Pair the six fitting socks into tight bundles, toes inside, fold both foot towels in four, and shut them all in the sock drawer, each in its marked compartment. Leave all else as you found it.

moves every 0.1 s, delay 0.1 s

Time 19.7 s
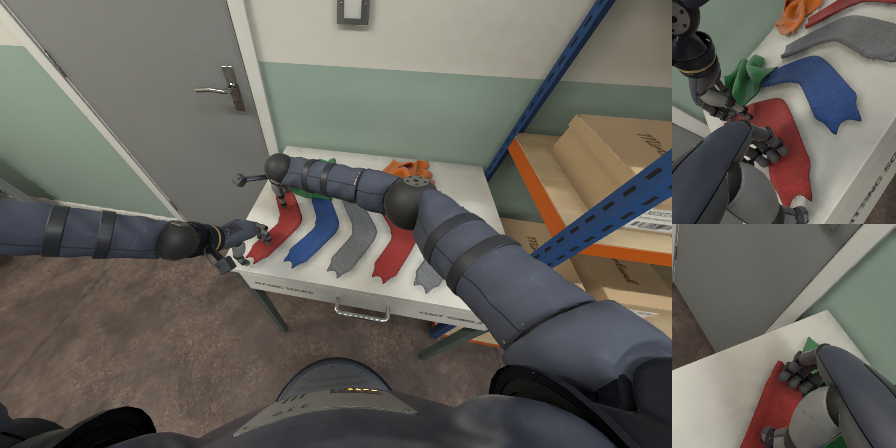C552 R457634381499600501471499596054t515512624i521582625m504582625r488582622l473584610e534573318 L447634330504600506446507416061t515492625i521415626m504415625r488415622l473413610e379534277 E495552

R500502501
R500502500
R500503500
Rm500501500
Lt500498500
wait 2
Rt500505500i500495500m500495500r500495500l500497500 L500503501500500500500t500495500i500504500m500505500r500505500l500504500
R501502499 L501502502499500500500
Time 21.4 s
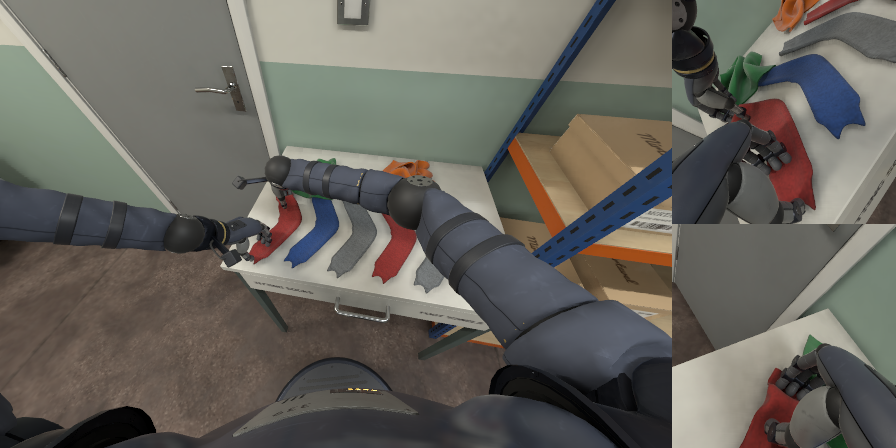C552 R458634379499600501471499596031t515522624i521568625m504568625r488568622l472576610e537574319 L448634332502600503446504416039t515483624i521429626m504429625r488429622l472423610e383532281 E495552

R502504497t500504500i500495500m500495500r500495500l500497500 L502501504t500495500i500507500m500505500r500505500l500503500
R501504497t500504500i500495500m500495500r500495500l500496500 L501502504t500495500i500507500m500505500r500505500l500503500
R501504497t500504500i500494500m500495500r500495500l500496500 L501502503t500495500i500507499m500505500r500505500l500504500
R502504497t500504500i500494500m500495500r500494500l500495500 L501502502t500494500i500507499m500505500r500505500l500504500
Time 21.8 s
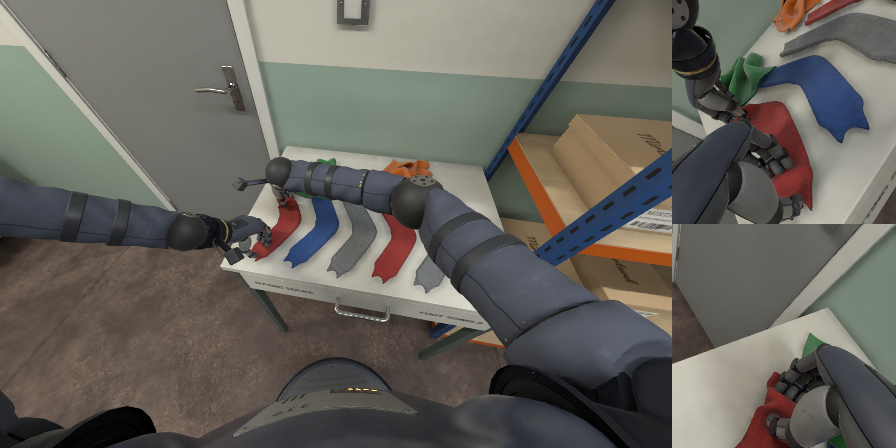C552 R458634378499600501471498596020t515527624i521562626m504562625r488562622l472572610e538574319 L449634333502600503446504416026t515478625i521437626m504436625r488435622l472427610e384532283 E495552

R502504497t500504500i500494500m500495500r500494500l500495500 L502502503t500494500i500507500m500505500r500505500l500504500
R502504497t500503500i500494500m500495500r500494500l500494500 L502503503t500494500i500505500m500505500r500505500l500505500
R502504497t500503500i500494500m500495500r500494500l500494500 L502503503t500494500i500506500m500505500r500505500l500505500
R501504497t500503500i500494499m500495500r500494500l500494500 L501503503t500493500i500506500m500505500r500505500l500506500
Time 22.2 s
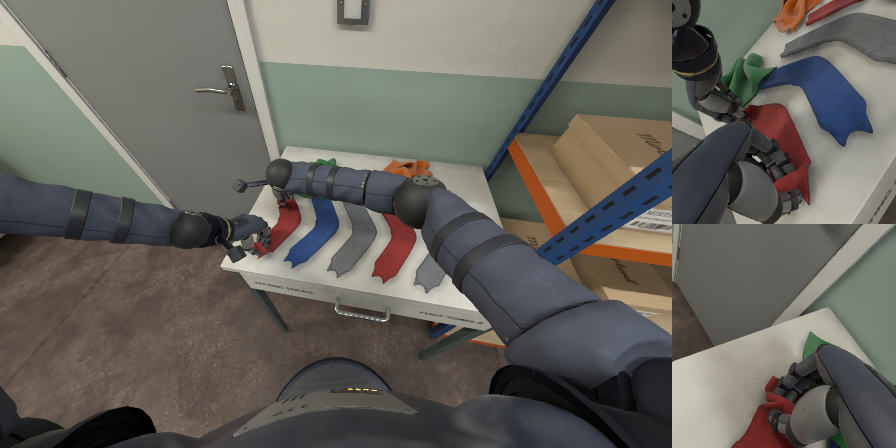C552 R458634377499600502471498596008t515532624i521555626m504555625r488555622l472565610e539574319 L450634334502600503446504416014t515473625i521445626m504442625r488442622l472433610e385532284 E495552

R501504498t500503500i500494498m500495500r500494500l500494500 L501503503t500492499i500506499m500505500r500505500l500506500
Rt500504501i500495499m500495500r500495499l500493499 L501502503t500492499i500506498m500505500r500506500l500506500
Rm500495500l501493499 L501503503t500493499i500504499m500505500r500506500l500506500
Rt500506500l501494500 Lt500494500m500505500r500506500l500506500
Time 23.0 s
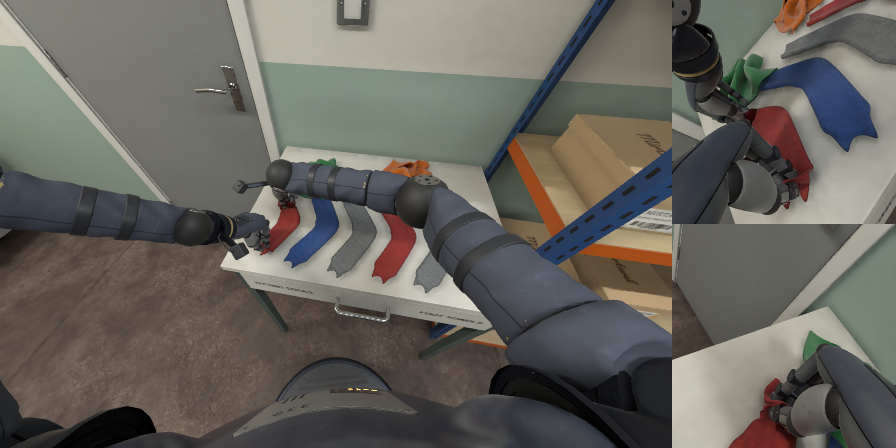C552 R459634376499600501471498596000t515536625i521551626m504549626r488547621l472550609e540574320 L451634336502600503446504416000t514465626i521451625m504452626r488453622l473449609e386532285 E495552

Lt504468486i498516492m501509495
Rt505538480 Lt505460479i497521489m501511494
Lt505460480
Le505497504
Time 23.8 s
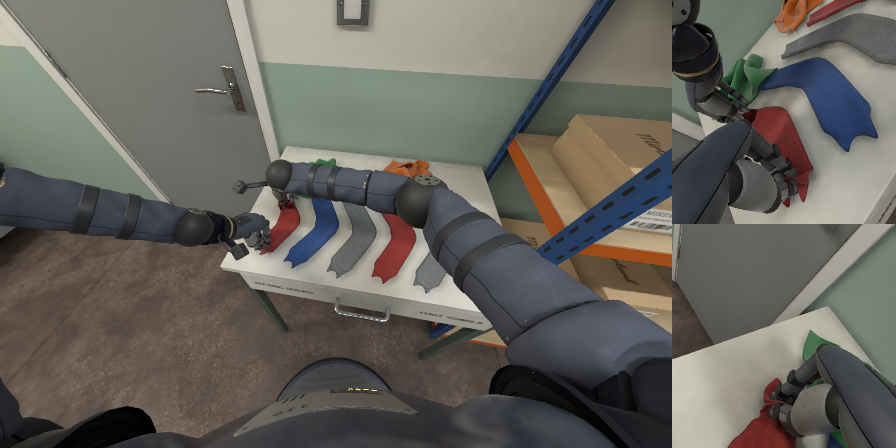C552 R459633375500600501471499596000t516537625i522550626m507549626r488547621l472549609e540573319 L451633335502600503446504416000t515463625i521450625m505452626r488453622l472451609e388529285 E495552

R500485500 L500485500
R501484500 L500484500
R501483500 L501484500
R500483500 L500484500
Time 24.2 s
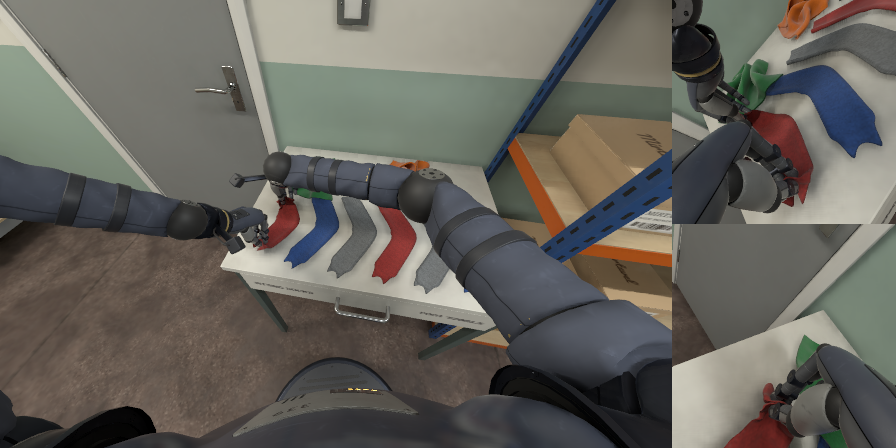C552 R459627376499600501471499596000t516537625i522550626m507549626r488547621l472549609e541570321 L451627336502600503446504416000t515463625i522450626m505452626r488453622l472451609e389522283 E495552

R500484500 L500483500
R500483500 L500483499500500501500
R500483500 L501484499
R500484500 L501485500
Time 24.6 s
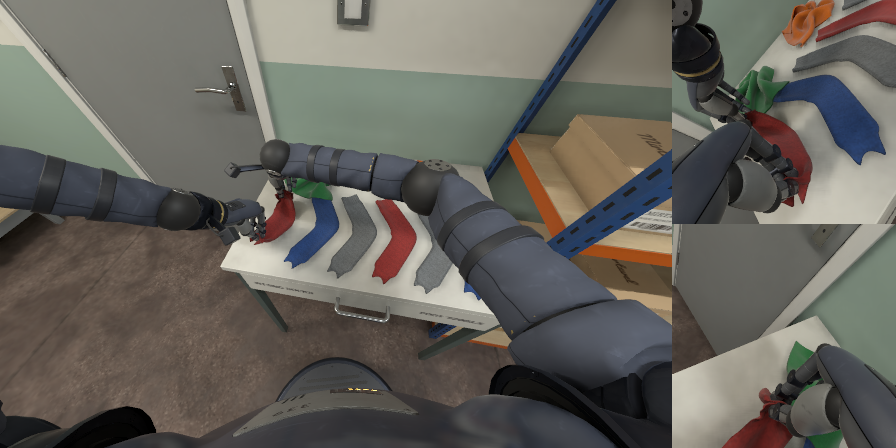C552 R459620375499600501471499596000t516537625i522550626m507549626r488547621l472549609e542566321 L451620335502600503446504416000t515463625i522450626m505452626r488453622l472451609e392514281 E495552

R500486500 L500486500
R500487500 L500486500
R500489500 L500488500
R500493500 L500493500
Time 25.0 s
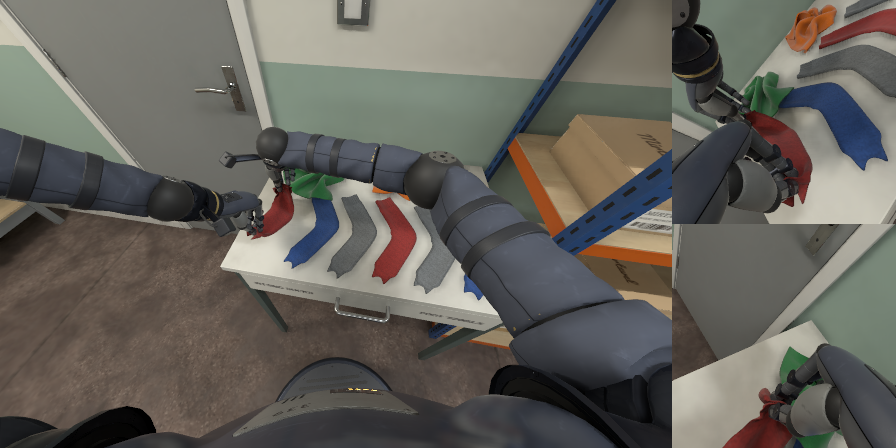C552 R459614376499600501471499596000t516537625i522550626m507549626r488547621l472549609e542563322 L451613336502600503446504416000t515463625i522450626m505452626r488453622l472451609e395508278 E495552

hold
hold
hold
hold
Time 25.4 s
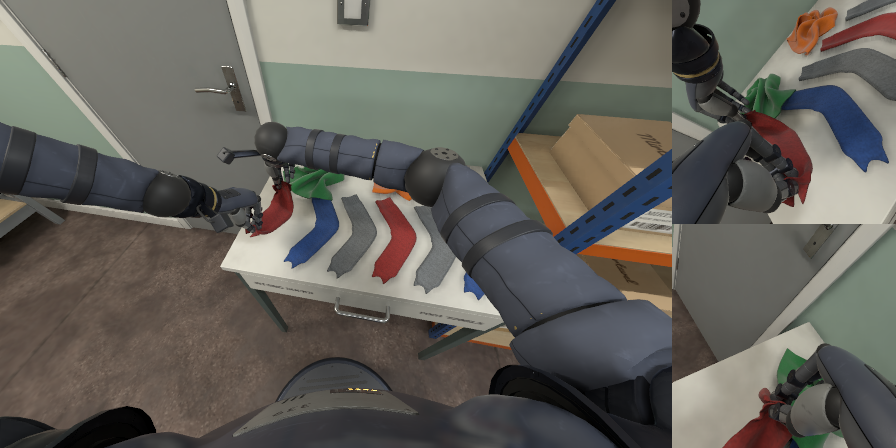C552 R459613376499600501471499596000t516537625i522550626m507549626r488547621l472549609e542562322 L451612335502600503446503416000t515463625i522450626m505452626r488453622l472451609e395507278 E495552

hold
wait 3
B500500498
B500500495
B500500491
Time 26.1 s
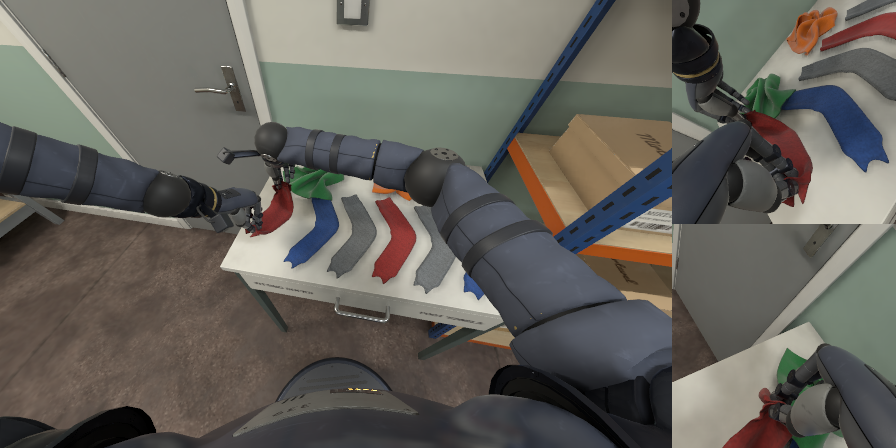C552 R459613376499600501471499596000t516537625i522550626m507549626r488547621l472549609e542562322 L451613336502600503446503416000t515463625i522450626m505452626r488453622l472451609e395507278 E495552

B500500487
B500500485
B500500484
B500500485
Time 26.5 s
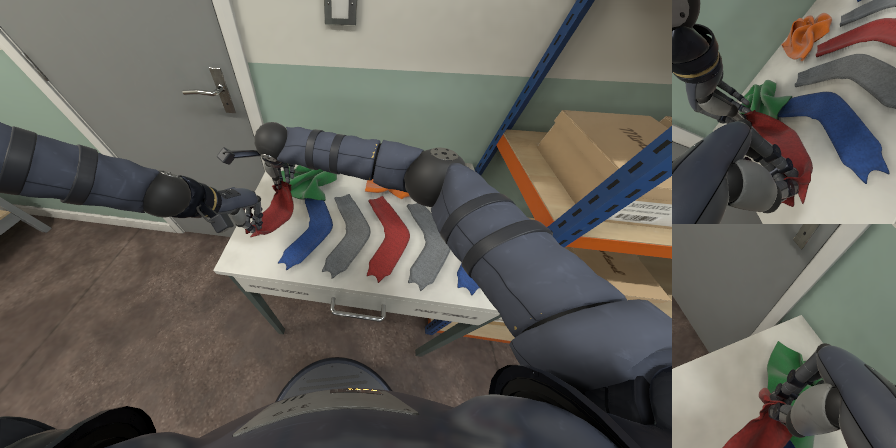C552 R459613375499600501471499596000t516537625i522550626m507549626r488547621l472549609e542562322 L451613335502600503446503416000t515463625i522450626m505452626r488453622l472451609e395507278 E495552

B500500487
B500500489
B500500492
hold
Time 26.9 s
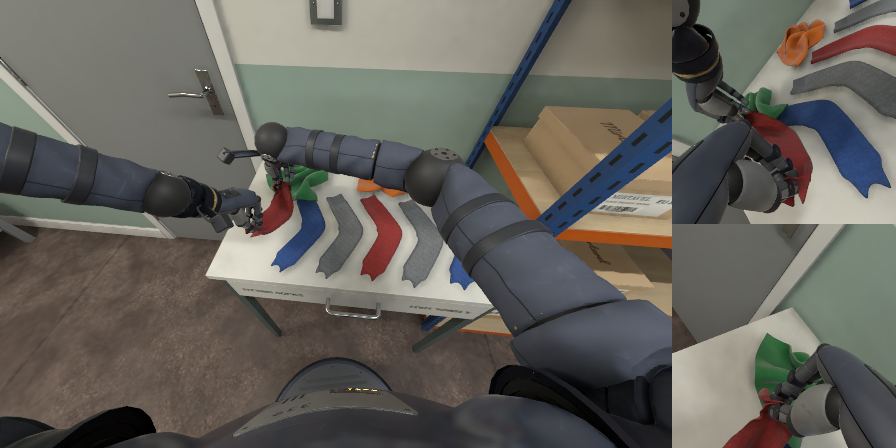C552 R459613376499600501471499596000t516537625i522550626m507549626r488547621l472549609e542562322 L451613335502600503446503416000t515463625i522450626m505452626r488453622l472451609e395507278 E495552

hold
B500500499
hold
B500500498
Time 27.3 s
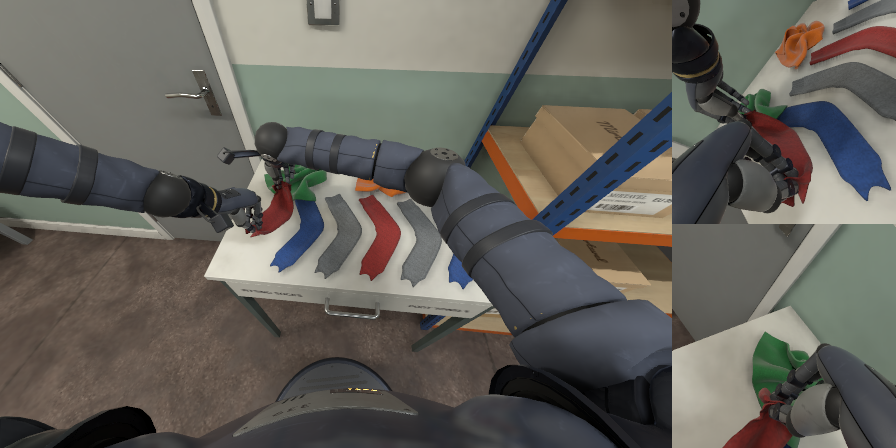C552 R459613376499600501471499596000t516537625i522550626m507549626r488547621l472549609e542562322 L451613336502600503446503416000t515463625i522450626m505452626r488453622l472451609e395507278 E495552

B500500498
B500500497
B500500496
B500500495
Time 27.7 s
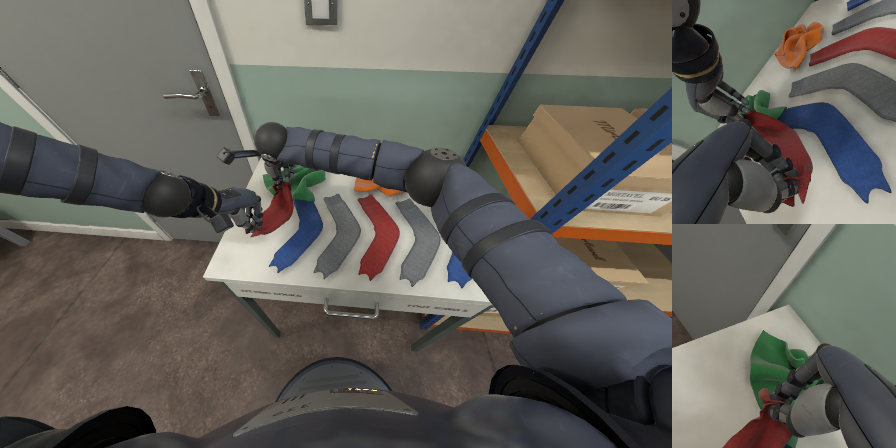C552 R459613376499600501471499596000t516537625i522550626m507549626r488547621l472549609e542562322 L451613336502600503446503416000t515463625i522450626m505452626r488453622l472451609e395507278 E495552

B500500495
B500500495
B500500494
B500500494
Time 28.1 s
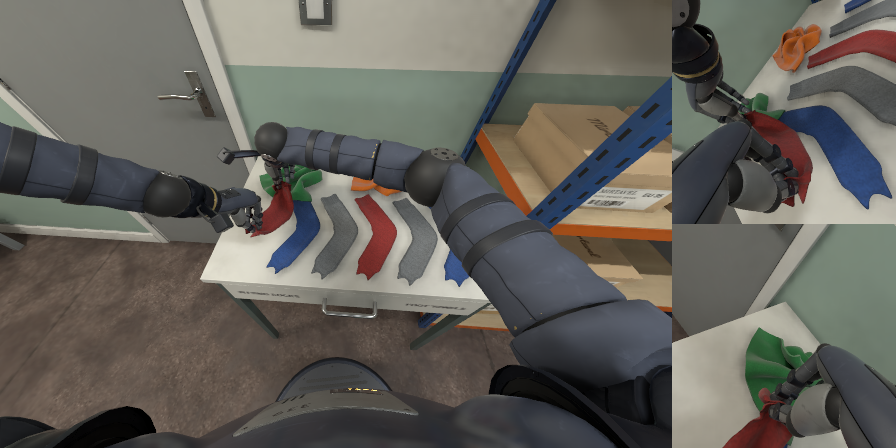C552 R459613376499600501471499596000t516537625i522550626m507549626r488547621l472549609e542562322 L451613335502600503446503416000t515463625i522450626m505452626r488453622l472451609e395507278 E495552

B500500494
B500500493
B500500492
B500500492
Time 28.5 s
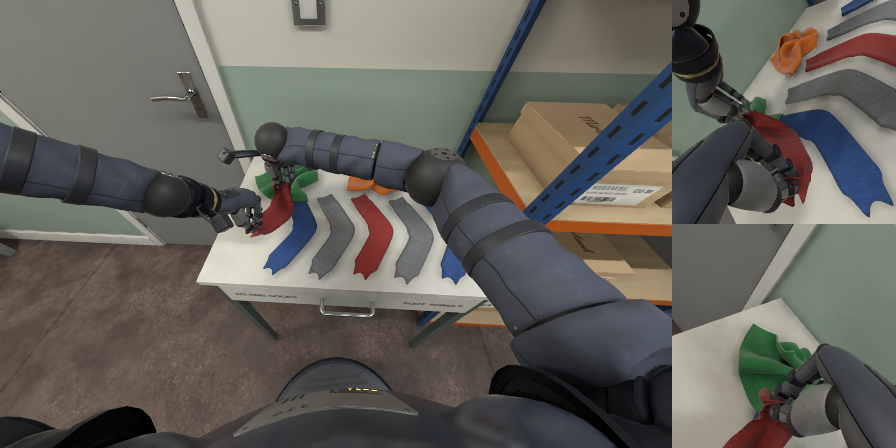C552 R459613376499600501471499596000t516537625i522550626m507549626r488547621l472549609e542562322 L451613335502600503446503416000t515463625i522450626m505452626r488453622l472451609e395507278 E495552

B500500492
B500500492
B500500492
B500500492
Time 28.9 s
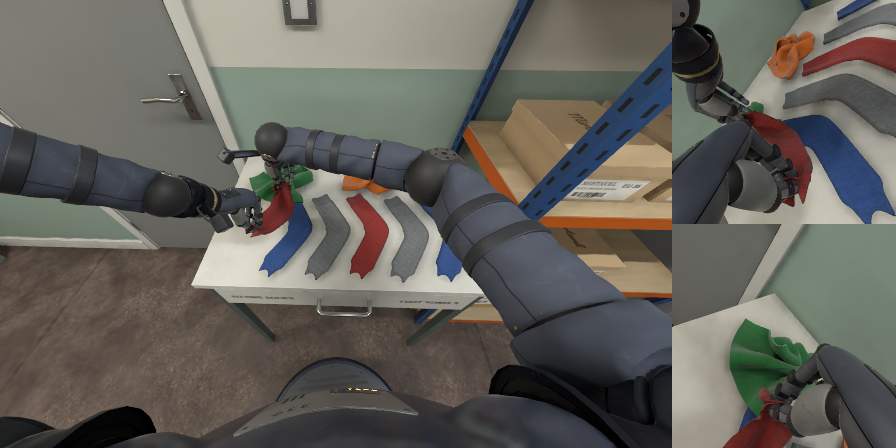C552 R459613376499600501471499596000t516537625i522550626m507549626r488547621l472549609e542562322 L451613335502600503446503416000t515463625i522450626m505452626r488453622l472451609e395507278 E495552

B500500491
B500500491
B500500491
B500500491
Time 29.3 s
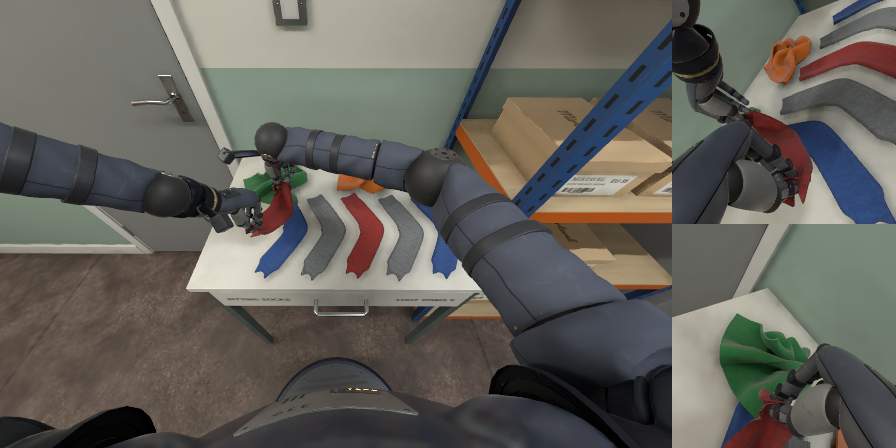C552 R459613376499600501471499596000t516537625i522550626m507549626r488547621l472549609e542562322 L451613335502600503446503416000t515463625i522450626m505452626r488453622l472451609e395507278 E495552

B500500491
B500500491
B500500491
B500500492
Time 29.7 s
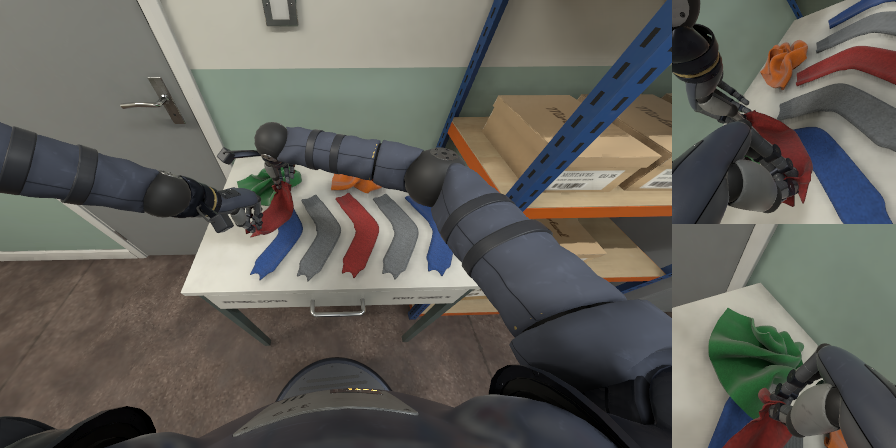C552 R459613376499600501471499596000t516537625i522550626m507549626r488547621l472549609e542562322 L451613335502600503446503416000t515463625i522450626m505452626r488453622l472451609e395507278 E495552

B500500492
B500500492
B500500492
B500500492
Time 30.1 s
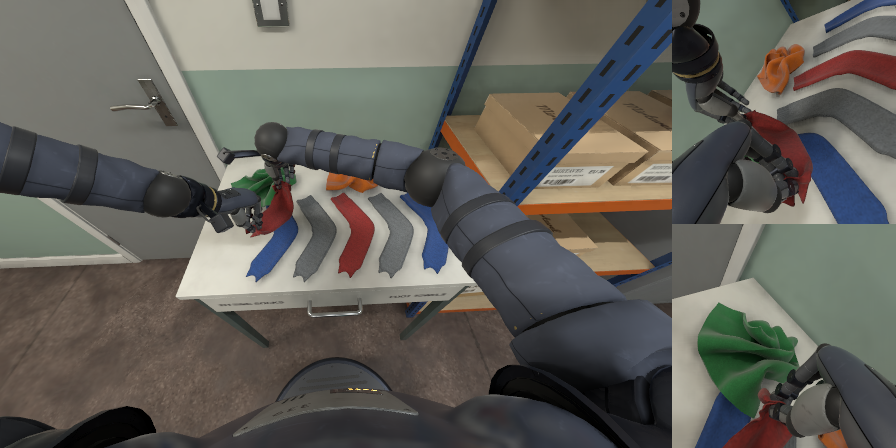C552 R459613376499600501471499596000t516537625i522550626m507549626r488547621l472549609e542562322 L451613335502600503446503416000t515463625i522450626m505452626r488453622l472451609e395507278 E495552

B500500493
B500500493
B500500494
B500500494
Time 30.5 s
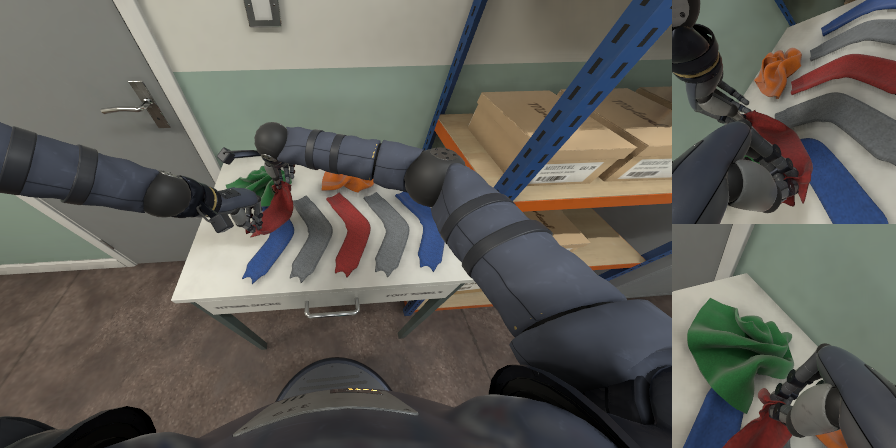C552 R459613376499600501471499596000t516537625i522550626m507549626r488547621l472549609e542562322 L451613335502600503446503416000t515463625i522450626m505452626r488453622l472451609e395507278 E495552

B500500494
B500500495
B500500496
B500500496
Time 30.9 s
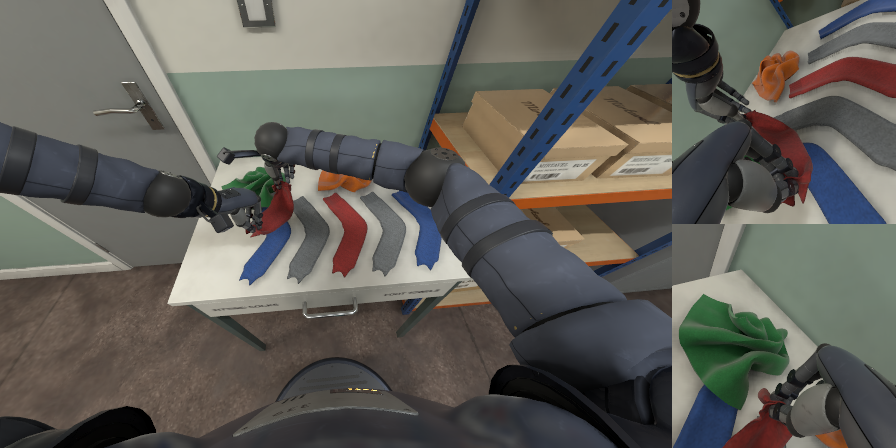C552 R459613376499600501471499596000t516537625i522550626m507549626r488547621l472549609e542562322 L451613335502600503446503416000t515463625i522450626m505452626r488453622l472451609e395507278 E495552

B500500496
B500500497
B500500498
B500500498
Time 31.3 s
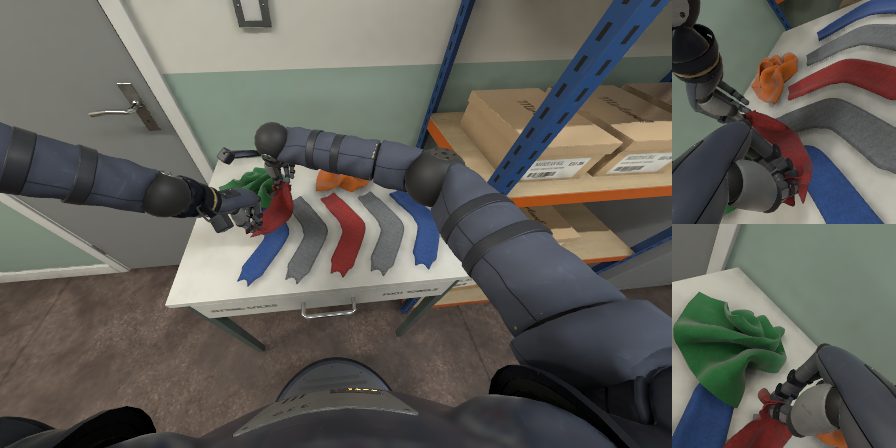C552 R459613376499600501471499596000t516537625i522550626m507549626r488547621l472549609e542562322 L451613335502600503446503416000t515463625i522450626m505452626r488453622l472451609e395507278 E495552

hold
hold
B500500493
B500500478
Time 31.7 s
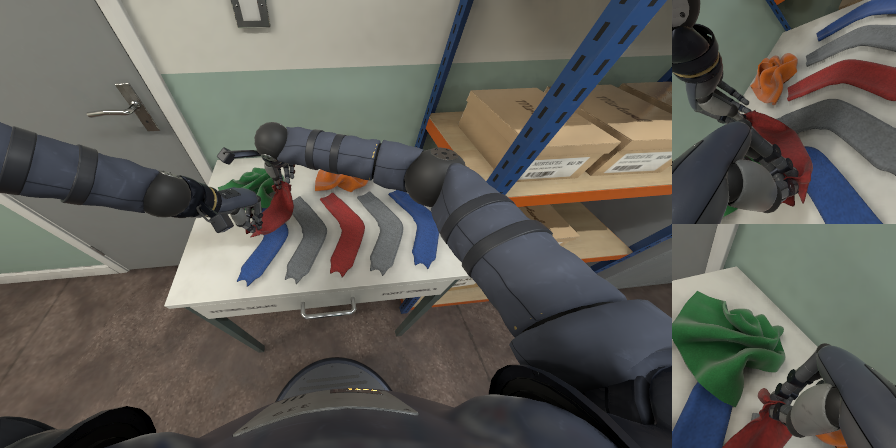C552 R459613376500600501471499596000t516537625i522550626m507549626r488547621l472549609e542562322 L451613336502600503446503416000t515463625i522450626m505452626r488453622l472451609e395507278 E495552

R502500500 L502500500 B500500460
R504500501500501500500 B500500447
L503500501 B500500443
B500500448
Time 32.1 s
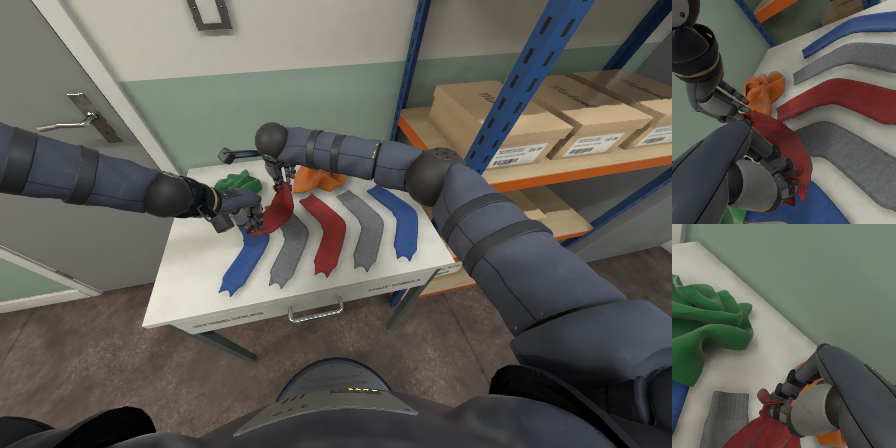C552 R459613376500600501472499596000t516537625i522550626m507550626r488547621l472549609e542562322 L451613335502600503446503416000t516463625i522450626m505452626r488453622l472451609e395507278 E495552

R499499499 B500500462
B500500480
R497499499 L498499499
R497500499 L497500499
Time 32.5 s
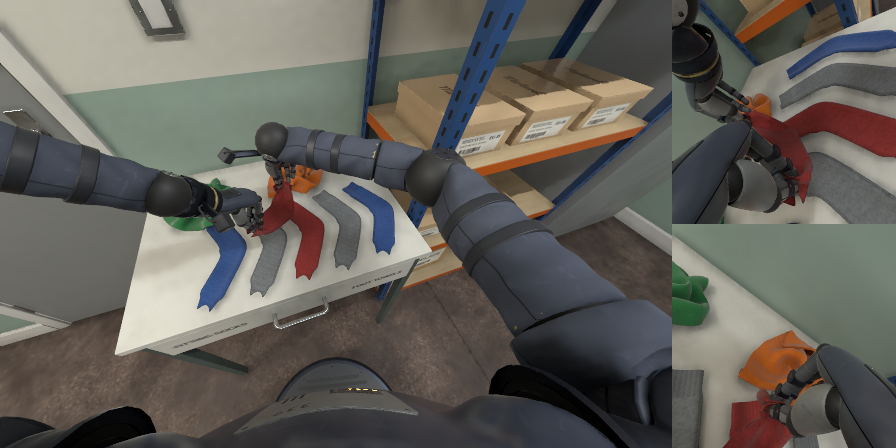C552 R459613376499600501472499596000t516537625i522550626m507550626r488547621l472549609e542562322 L451612336501600503446503416000t516463625i522450626m505452626r488453622l472451609e395507278 E495552

hold
hold
hold
hold
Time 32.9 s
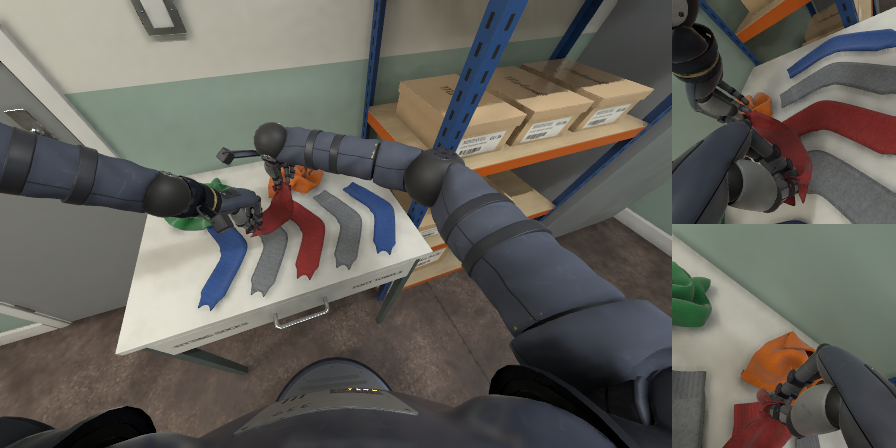C552 R459613375500600501472499596000t516537625i522550626m507550626r488547621l472549609e542562322 L451613336502600503446503416000t516463625i522450626m505452626r488453622l472451609e395507278 E495552

hold
hold
R500499500e500502500 L500499500e503499497
Re500504501 Le505499496
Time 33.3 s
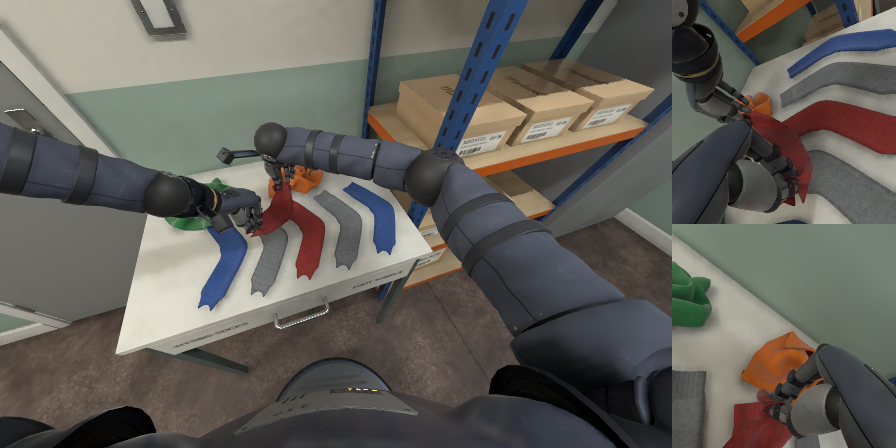C552 R459612376500600501472499596000t516537625i522550626m507550626r488547621l472549609e542562322 L451612336502600503446503416000t516463625i522450626m505452626r488453622l472451609e395506278 E495552

Re500504501 Le506499495
Re501504501 Le504500495
Re500505501 Le502502494
Re500505501 Le501504493
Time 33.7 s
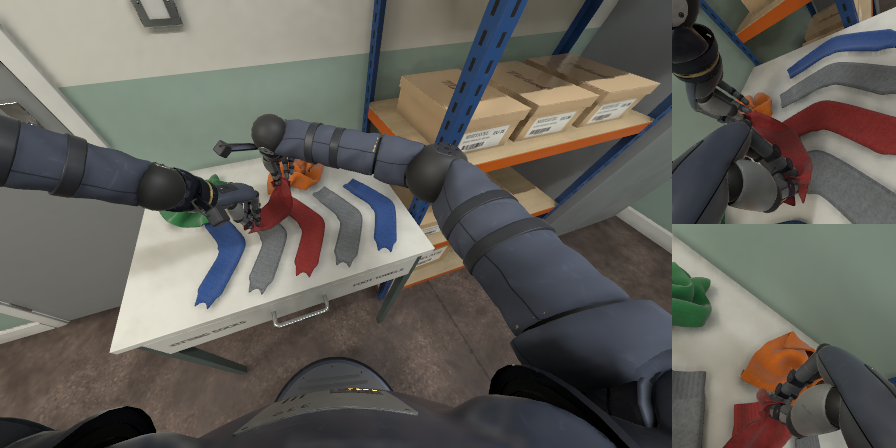C552 R459607376500600501472499596000t516537625i522550626m507550626r488547621l472549609e542560322 L451607336502600503446503416000t516463625i522450626m505452626r488453622l472451609e397502275 E495552

Re500506501 Le501505492
Re500507501 Le502505491
Re500507500 Le502506490
Re500507500 Le502506490
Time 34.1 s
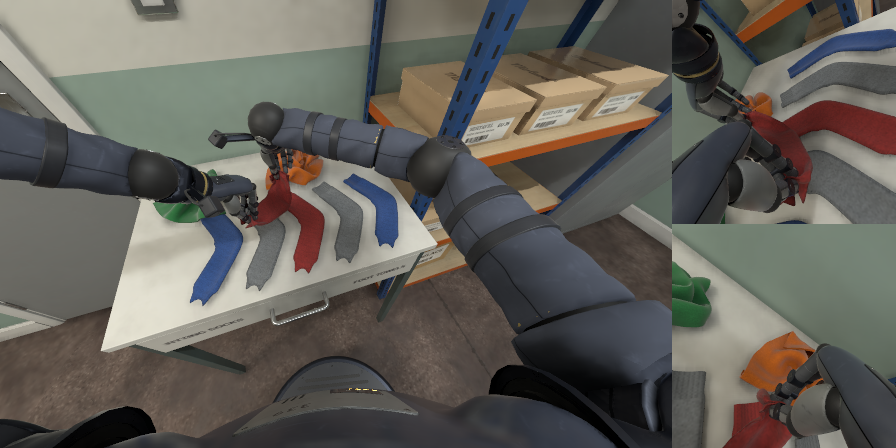C552 R459601376500600501472499596000t516537625i522550626m507550626r488547621l472549609e542556322 L450601336502600503446503416000t516463625i522450626m505452626r488453622l472451609e397499271 E495552

Re500507500 Le502506490
Re499507500 Le501507491
Re499507500 Le499509490
Re499507500 Le494514490
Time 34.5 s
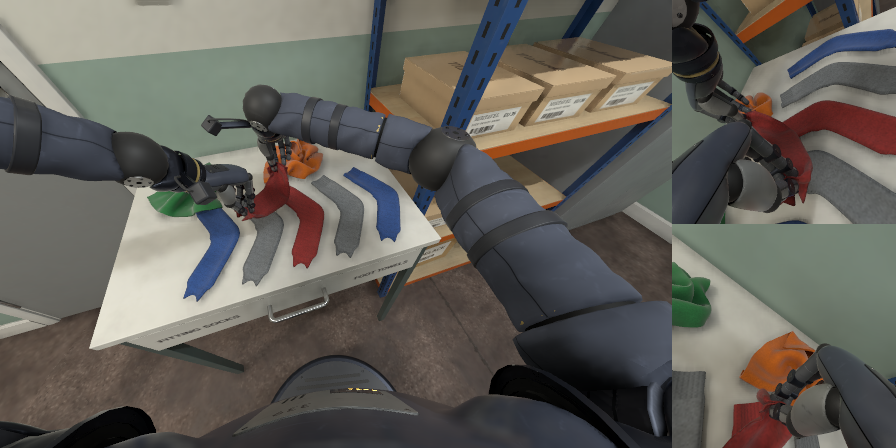C552 R459595375500600501472499596000t516537625i522550626m507550626r488547621l472549609e542553322 L450595336502600503446503416000t516463625i522450626m505452626r488453622l472451609e397496267 E495552

Re499507500 Le489518490
Re499506500 Le488519491
Re499506500 Le489518492
Re499506500 Le491516493
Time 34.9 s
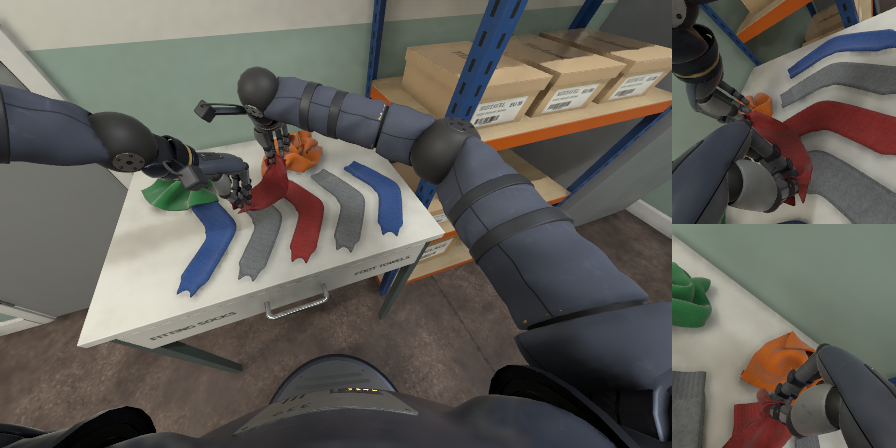C552 R459588375500600501472499596000t516537625i522550626m507550626r488547621l472549609e541550322 L450588336502600503446503416000t516463625i522450626m505452626r488453622l472451609e393497263 E495552

Re499505500 Le494514494
Re499505500 Le495512495
Re499504500 Le496510496
hold
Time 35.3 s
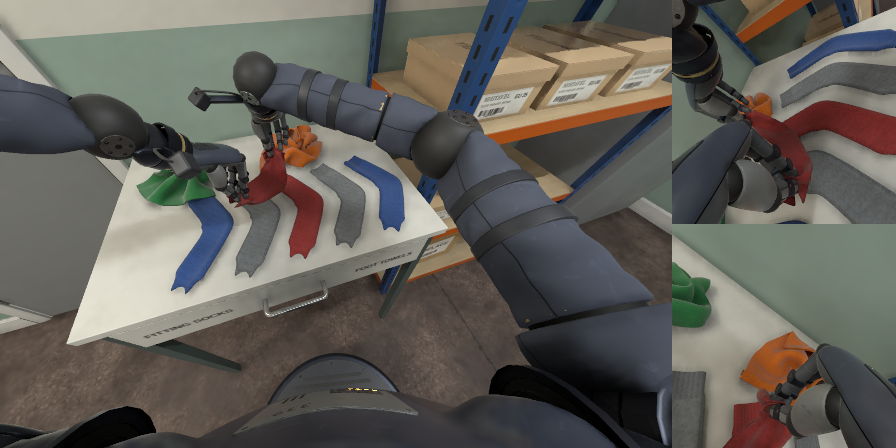C552 R459584376500600501472499596000t516537625i522550626m507550626r488547621l472549609e541548322 L451584336502600503446503416000t516463625i522450626m505452626r488453622l472451609e391498261 E495552

Re500503500 L500501500e498506498
Le498506498
R500501500
hold
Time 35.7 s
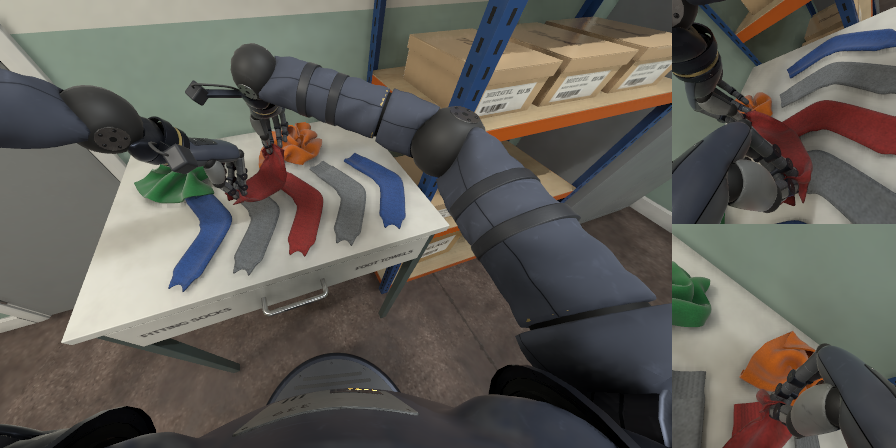C552 R459582376500600501472499596000t516537625i522550626m507550626r488547621l472549609e541547322 L451582336502600503446503416000t516463625i522450626m505452626r488453622l472451609e390499260 E495552

hold
hold
R504500496500497500500 L510501496499498498500e505496503
R508500492500494500500 L521500492499495497500e512491505
R511500491500493500500 L527500491499494496500e516489507
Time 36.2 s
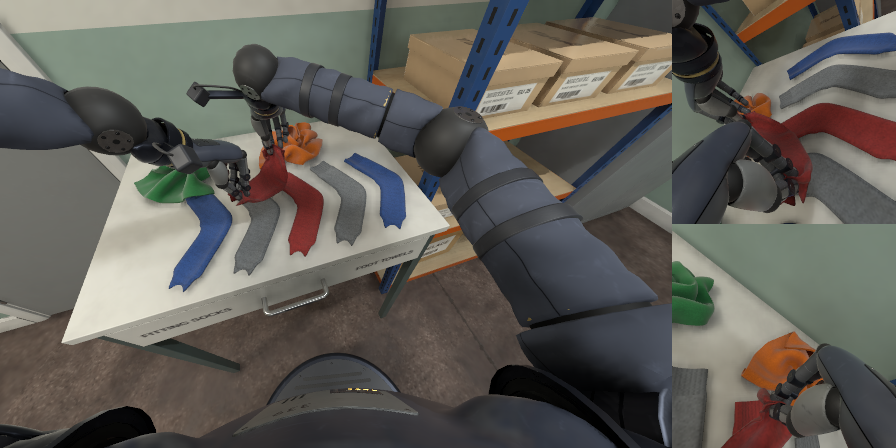C552 R460583374500600501468499595000t516537625i522550626m507550626r488547621l472549609e545547323 L455583334504600502449504414000t516463625i522450626m505452626r488453622l472451609e393497261 E495552

R511501490500493500500 L527500491498494496500e514492508
R509501490500492500500 L526501490498494495500e508499510
R509501490500491500500 L526502491498493495500e501506512
R509502490499491500500 L525502491498492494500e498511514
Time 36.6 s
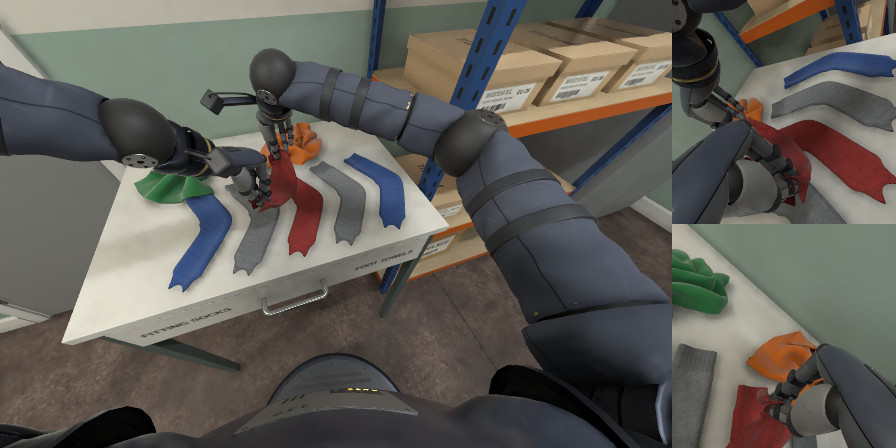C552 R465583370500600502456498590000t516537625i522550626m507550626r488547621l472549609e552549324 L467583330511599500458505410000t516463625i522450626m505452626r488453622l472451609e396496266 E495552

R509503491499491500500 L524502492498492494500e497513515
R509502492500491500500 L522502493498492494500e497515516
R508502492500490500500 L520503493498492494500e496517516
R506503493500490500500 L517504494498492494500e495518516
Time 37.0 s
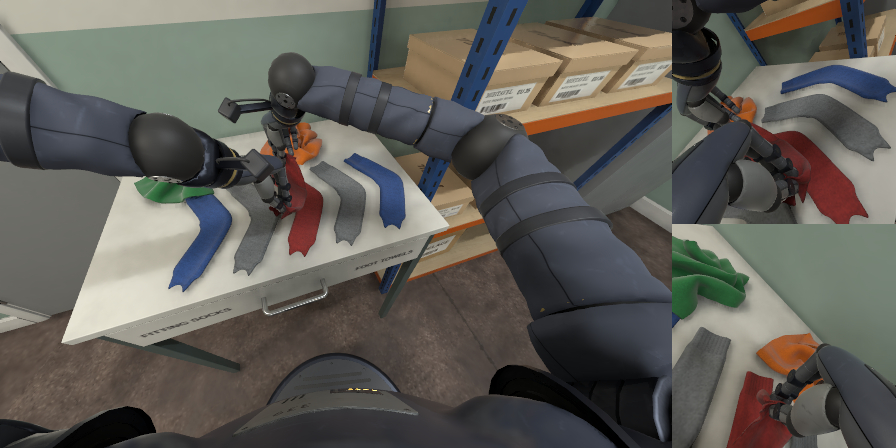C552 R468584366499600502444498583000t516537625i522550626m507550626r488547621l472549609e559551324 L477584327519598499469505405000t515463625i522450626m505452626r488453622l472451609e395502272 E495552

R505504494500490500500 L514504494497492494500e496520516
R504504496499490501500 L510505496497492494500e494519513
R504505498499491500500 L507505497498492494500e496515510
R502505498500492500500 L504506498499494495500e498510507
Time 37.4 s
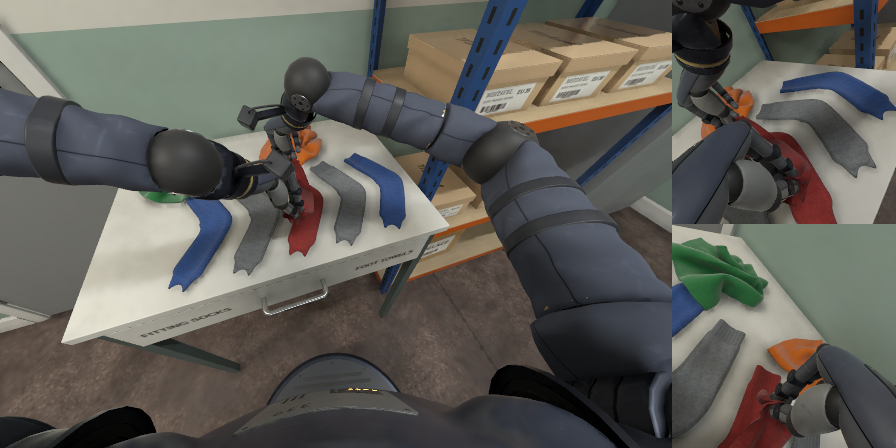C552 R470586364499600501432499574000t516537625i522550626m507549626r488547621l472549609e564553324 L482586325528596499482504402000t515462625i522450626m505452626r488453622l472451609e393509278 E495552

R501507499500494500500 L502507499499495497500e499508506
R500511500500497500500 L501511499499497498500
R500516500 L500516500
R500518500 L499519500
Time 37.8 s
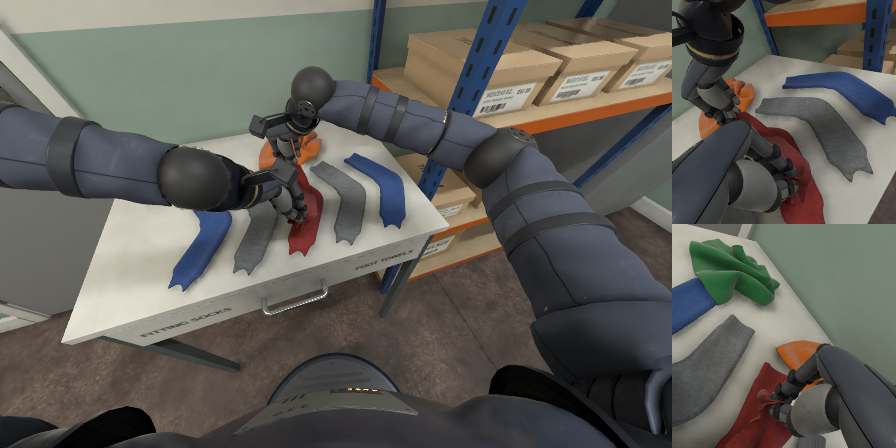C552 R470590364499600501428499570000t516537625i522550626m507549626r488547621l472549609e565556324 L483591325531595499486503401000t515462625i522450626m505452626r488453622l472451609e393514281 E495552

R500517500 L500518500
R500511499 L501510499
L500503500
hold
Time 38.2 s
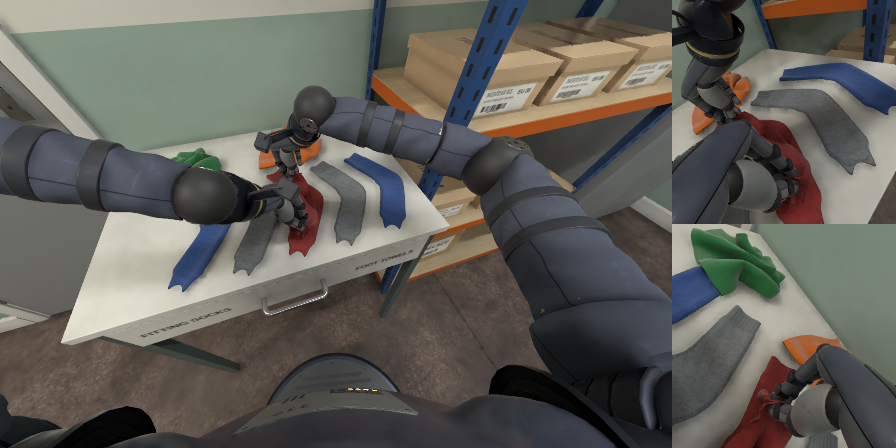C552 R470595364499600501428499570000t516537625i522550626m507549626r488547621l472549609e565558323 L483596325531595499486503401000t515462625i522450626m505452626r488453622l472451609e393517284 E495552

hold
hold
R500502500 L500502500500499502500
R500505500 L501504500500499504500
R500507500 L501506500500499504500
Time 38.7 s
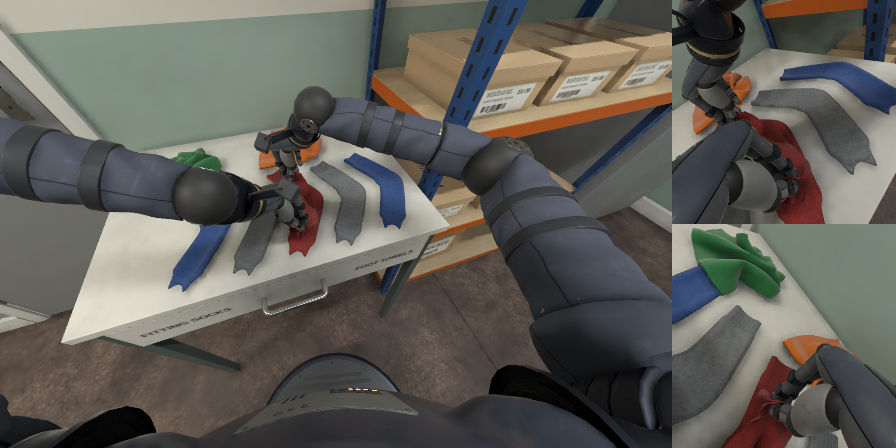C552 R470596364499600501428499570000t516537625i522550626m507549626r488547621l472549609e565559323 L483596325530596499487503401000t515462625i522450626m505452626r488453622l472451609e394516285 E495552

R500507501 L501507500500499504500
R500508500 L500507500500499505500e508502508
R500508500 L500507500500499505500e507505509
R500507500 L501507499500499505500e504511510
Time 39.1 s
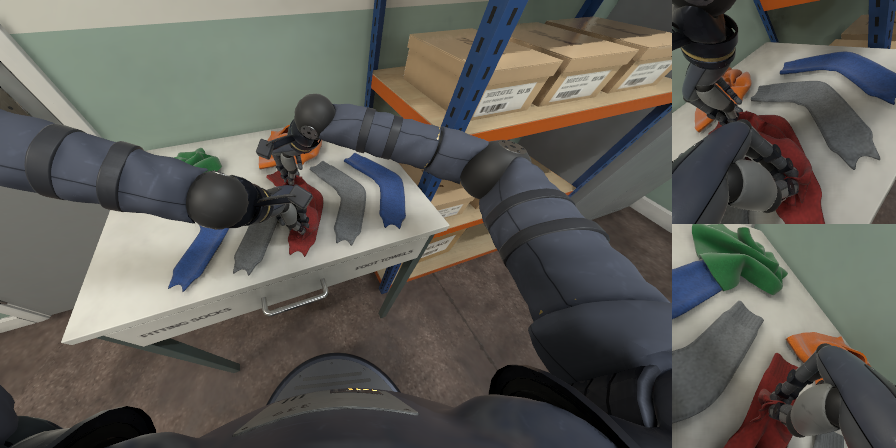C552 R470600364499600501428499570000t516537625i522550626m507549626r488547621l472549609e565561323 L483599325523597500488502401000t515462625i522450626m505452626r488453622l472451609e398517288 E495552

R500507500 L501507500500499505500e501516510
R499507500 L501507500500499504500e500517509
R500506500 L500505500500499503500e500515507
L500503499e500509504
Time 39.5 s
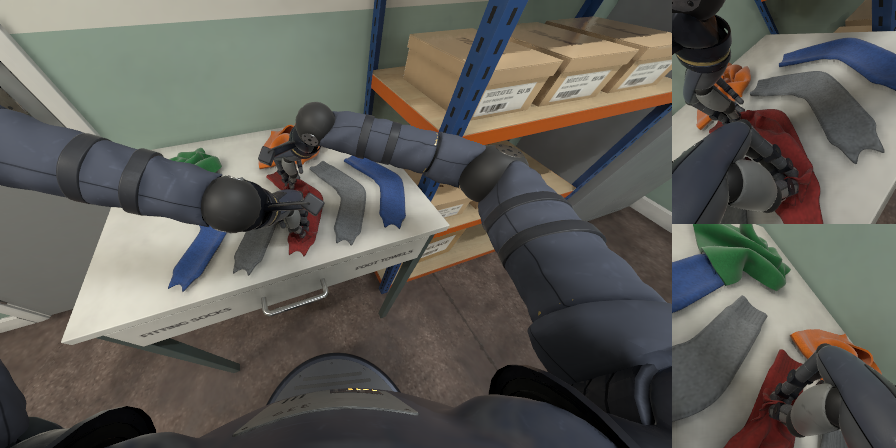C552 R470602364499600501428499570000t516537625i522550626m507549626r488547621l472549609e565562323 L483602325517599500490501401000t515462625i522450626m505452626r488453622l472451609e398524292 E495552

Le500503501
R500501500
hold
Ri497478489r500501500 Lm500511494r500499500
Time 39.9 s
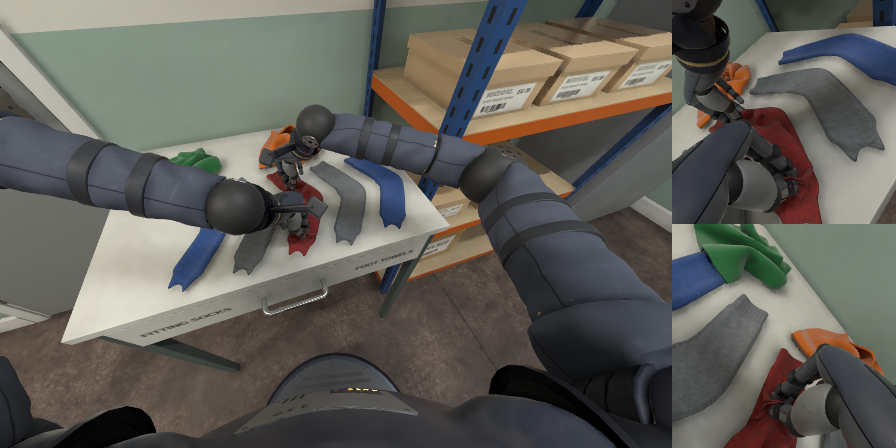C552 R470603364499600501428498570000t516537625i522550626m507549626r488547621l472549609e565562323 L483603325516599500490501401000t515462625i522450626m505452626r488453622l472451609e398524292 E495552

R499501501t502524489i498491496m497497496r499508502l498507502 L500500499t503475489i498511495m499501497r499492501l498493502
R498501502t500499498i500511501m498515500r499521502l497520502 L500500498t501502498i499489501m500486500r498476503l497482502
R497501502t499478500i500524500m498528499r500530501l500527500 L500500497t500522500i499474500m499471500r499472500l500471500
R497500503t500473500i500525499m500526500r501520499 L500500496t500529501i499474499m501473501r501481499
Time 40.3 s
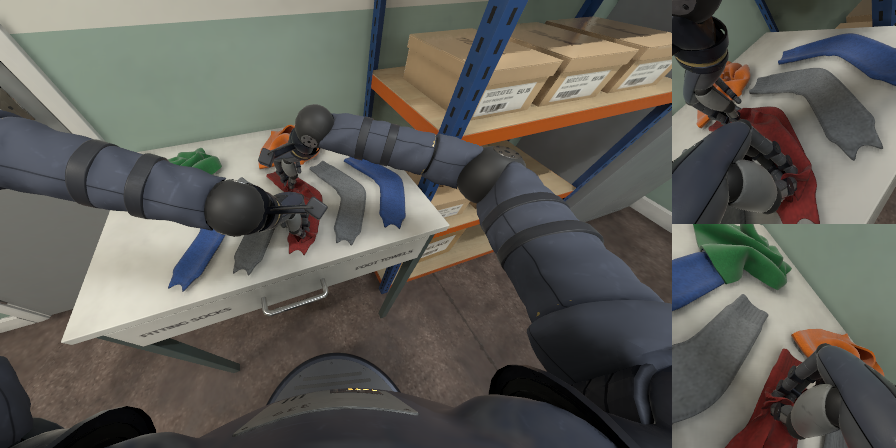C552 R469603364499600501428499570014t515534624i521561626m504564626r487567623l470568611e564562323 L483603324516599500490501401013t516466624i521438627m503437625r486432624l470433611e398524292 E495552

R497500503i500522497 L500500496t499521501m501483500r502493498
R498500502t500492500i500511499m500505500r500505499l501507499 L500500497r501494499l501494499
R498500502t500499500i500503500 L500500497t500501500i500499500
R497500503i500499501 L500500497
